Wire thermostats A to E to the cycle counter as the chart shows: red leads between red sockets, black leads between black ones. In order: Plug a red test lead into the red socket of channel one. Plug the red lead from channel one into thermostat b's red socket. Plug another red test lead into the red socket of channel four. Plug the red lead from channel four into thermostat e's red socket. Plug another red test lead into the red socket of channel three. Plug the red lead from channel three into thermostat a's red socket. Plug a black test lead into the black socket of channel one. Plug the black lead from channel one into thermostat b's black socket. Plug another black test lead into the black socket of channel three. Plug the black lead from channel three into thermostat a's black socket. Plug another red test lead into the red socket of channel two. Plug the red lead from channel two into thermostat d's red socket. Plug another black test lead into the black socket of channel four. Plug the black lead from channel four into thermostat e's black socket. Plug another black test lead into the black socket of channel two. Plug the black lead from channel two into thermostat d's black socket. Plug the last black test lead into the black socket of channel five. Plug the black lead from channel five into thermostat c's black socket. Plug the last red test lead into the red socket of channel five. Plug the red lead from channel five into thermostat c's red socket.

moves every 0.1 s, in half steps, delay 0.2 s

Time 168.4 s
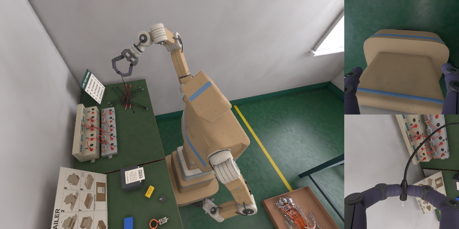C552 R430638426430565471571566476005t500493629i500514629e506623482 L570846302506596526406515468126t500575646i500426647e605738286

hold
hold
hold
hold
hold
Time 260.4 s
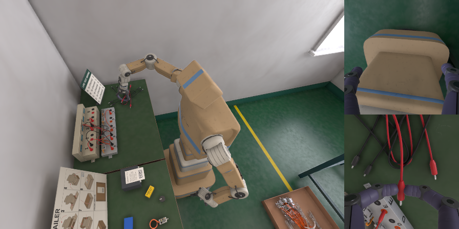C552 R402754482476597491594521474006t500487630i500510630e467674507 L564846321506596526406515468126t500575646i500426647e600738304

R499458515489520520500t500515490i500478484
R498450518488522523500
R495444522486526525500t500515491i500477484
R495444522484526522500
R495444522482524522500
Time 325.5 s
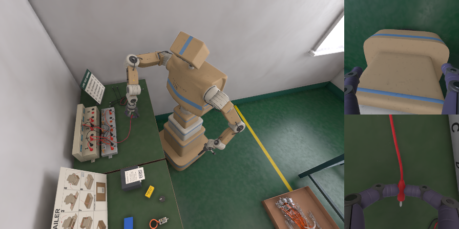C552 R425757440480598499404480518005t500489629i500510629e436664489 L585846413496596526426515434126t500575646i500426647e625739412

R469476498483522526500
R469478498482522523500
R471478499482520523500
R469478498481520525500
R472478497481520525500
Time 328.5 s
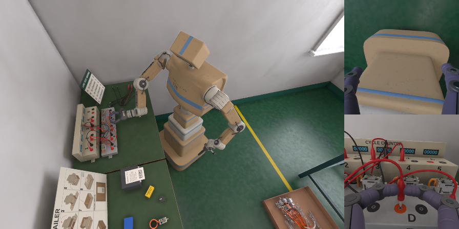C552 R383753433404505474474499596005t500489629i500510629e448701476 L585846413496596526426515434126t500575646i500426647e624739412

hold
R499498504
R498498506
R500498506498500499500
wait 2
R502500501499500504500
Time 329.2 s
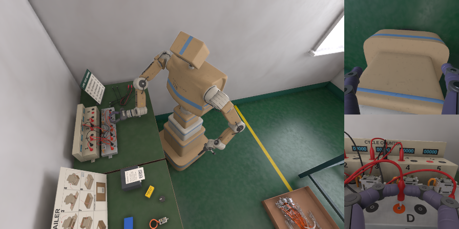C552 R383754434404505474474500596005t500489629i500510629e448700476 L585846413496596526426515434126t500575646i500426647e624739412

R504502499498500506500e506518502
R502504501e503516505
R497504501499500502500e498510506
R497504503e496506505
R497504503e496504505
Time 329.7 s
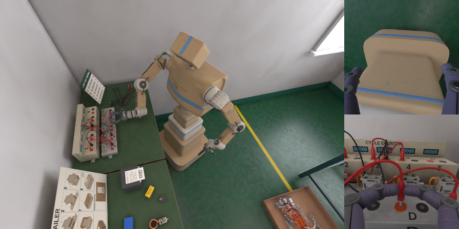C552 R383755433404502474474500596005t500489629i500510629e448703477 L585846413496596526426515434126t500575646i500426647e624739412

R499504502e496504505
R503504503e496504505
hold
hold
hold
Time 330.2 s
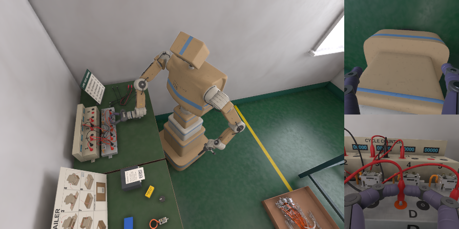C552 R383756433404502474474500596005t500489629i500510630e447704478 L585846413496596526426515434126t500575646i500426647e625739412

R501506503
R501514503
R501516503e501512504
R501514504e497512508
R499516504e500512506
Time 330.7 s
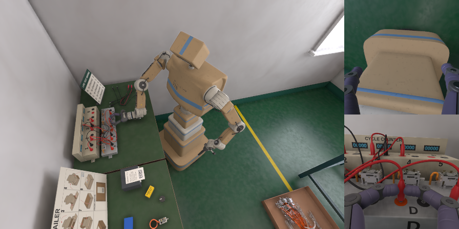C552 R383758433404502474474500596005t500489629i500510630e448705478 L585846413496596526426515434126t500575646i500426647e624739412

R499514502e501510504
R501516504e501510504
R499516504e501510504
hold
R499512504
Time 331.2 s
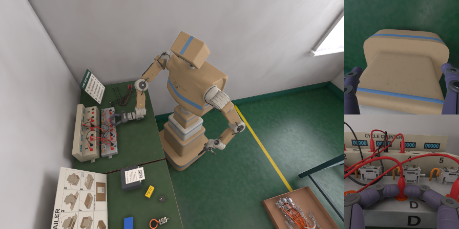C552 R383760433404502474474500596005t500489629i500510630e447707480 L585846413496596526426515434126t500575646i500426647e624739412

hold
hold
R499502504
R499494502
R497492501e491496508
Re494498504
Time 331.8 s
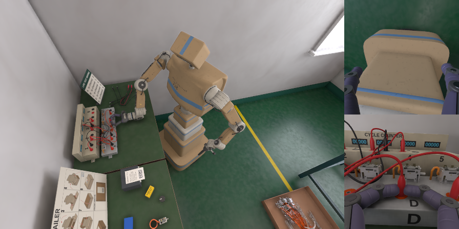C552 R383761433404502473473500596005t500489629i500510630e446707480 L585846413496596526426515434126t500575646i500426647e624739412

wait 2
Rt500511493i500483489
Rt500504498i500493497
Rt500499500i500501500
Rt500497500i500503500
Rt500495500i500505500
Rt500492500i500508500
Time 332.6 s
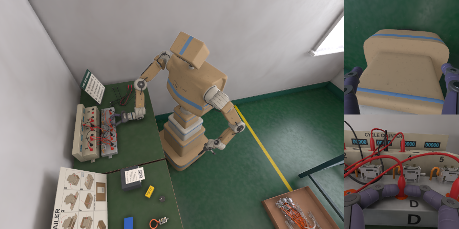C552 R383760433404502474474500596007t500488629i500511630e445707481 L585846413496596526426515434126t500575646i500426647e625739412

Rt500493501
Rt500497501i500504501
Rt500500501
hold
R504496506
R521488513503500499500
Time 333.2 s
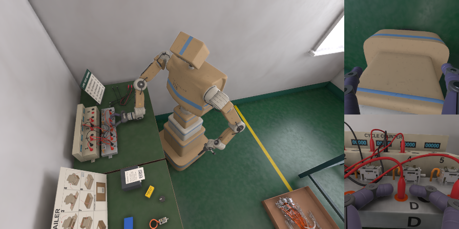C552 R383760433404502474474500596023t500480630i500519631e445707481 L585846413496596526426515434126t500575646i500426647e625739412

R535476520507500498500e472496529
R535452533518500496500e445500566
R528430543526498492500e430510603
R501420549528494490500e435506615
R482426549528494490500e450496601
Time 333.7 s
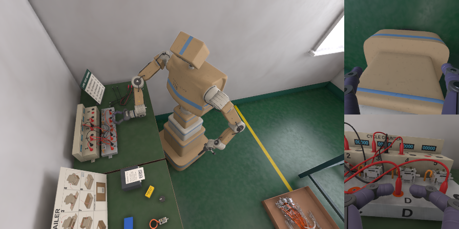C552 R389755437404507474473494596022t500481630i500519631e439706489 L585846413496596527426515434126t500575646i500426647e624739412

R486452531518496496500e473492563
R496478513e491494520
Re500498500
hold
R498496506501500498500t500494500i500505500
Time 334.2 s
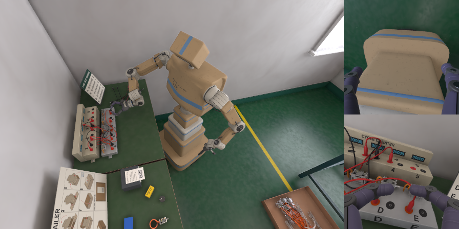C552 R388742445406519473469478592022t500481630i500519631e428707510 L585846413496596526426515434126t500575646i500426647e625739412

R486480523511498491500t500485503i500517506
R472466541521494482500t500482510i500523514e474470565
R465464549523490476500t500474515i500527514e467444573
R463466547521490473500e471426562
R467474542519492475500
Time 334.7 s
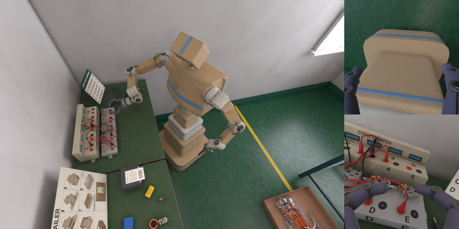C552 R384739450408528473465473590049t500468634i500533638e425704517 L585846413496596526426515434126t500575646i500426647e624739412

R474482535516492476500
R480488527511494480500
R487490519506496487500
R495494509503498492500
hold
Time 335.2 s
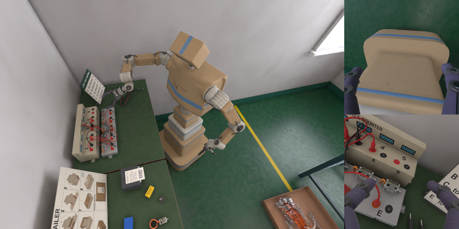C552 R376734460418551472452468582086t500449646i500551646e421689531 L585846413496596526426515434126t500575646i500426647e624739412

R502496501500500500500
hold
hold
R501498503
B500503496
B499511485
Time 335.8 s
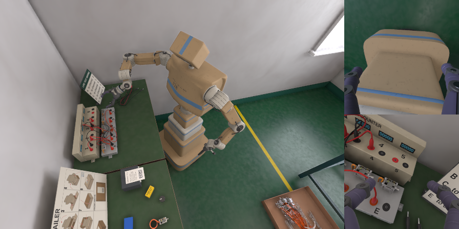C552 R375734461420554472450468581086t500449646i500551646e420688533 L585846413496596526426515434126t500575646i500426647e624739412

B497522469
B496533454
B496543441
B496549433
B496551430
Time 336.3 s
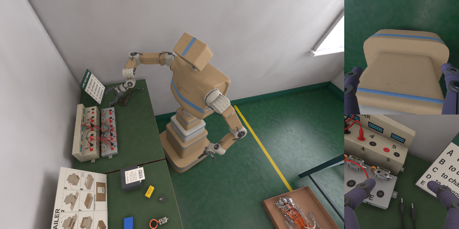C552 R382734471418554481459468586086t500449646i500551646e432688537 L585845401499596526420515442126t500575646i500426647e625739399

B496549433
B496545438
B497538448
B497528462
B498516478
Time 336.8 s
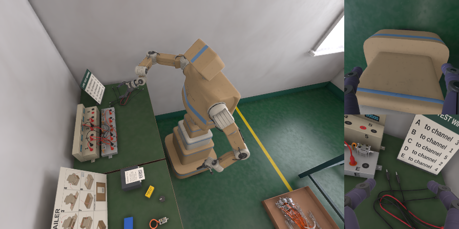C552 R401734490416553501481468593086t500449646i500551646e465688542 L581846373505596526408515464126t500575646i500426647e619739361

hold
hold
hold
hold
hold
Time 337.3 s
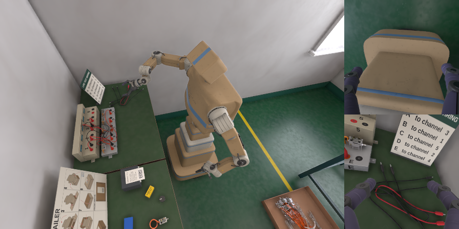C552 R406734494416554506487468594086t500449646i500551646e476688542 L579845367507596526406515469126t500575646i500426647e615739350

R503496499
hold
hold
R498494512501498492500
R494492523501496484500
R492492537500494475500
